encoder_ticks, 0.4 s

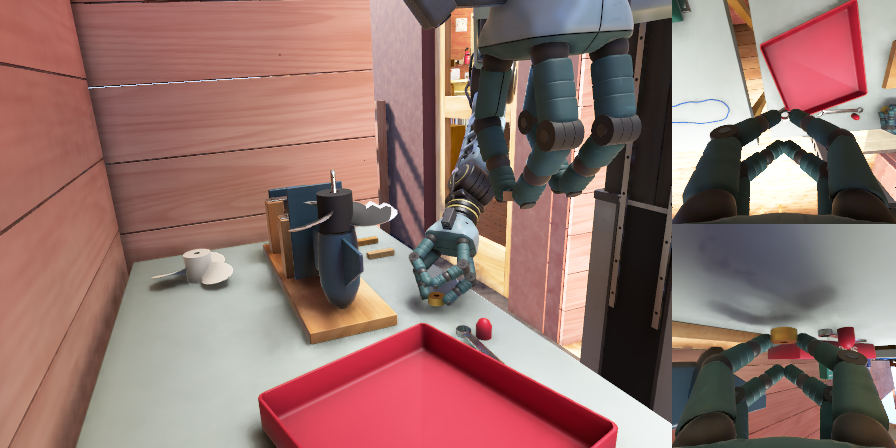R joints -28 31 -41 101 -48 -9 -35, 286 -61 42, 63 52 -57, -64 77 0, 22, tips 19 -19 130, 19 19 131, -19 7 127, -19 -7 127. L joints 37 68 -43 122 73 -96 130, 392 286 286, 0 0 -100, -10 -100 0, 6, tips 19 12 131, 19 -10 130, -19 -5 128, -19 5 128. Torso joints 839. Base. Camera 605 536 355, -26 -92 -29, -96 29 -7
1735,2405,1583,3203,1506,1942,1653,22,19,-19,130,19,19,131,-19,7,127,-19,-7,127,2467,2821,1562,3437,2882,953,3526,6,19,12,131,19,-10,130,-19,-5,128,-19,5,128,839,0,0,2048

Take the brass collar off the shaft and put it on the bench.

1728,2367,1610,3155,1478,1979,1655,7,19,-11,128,19,6,126,-19,5,126,-19,-6,126,2468,2821,1562,3437,2882,953,3526,0,18,-6,123,19,18,112,-19,13,117,-19,-13,117,839,0,0,2048
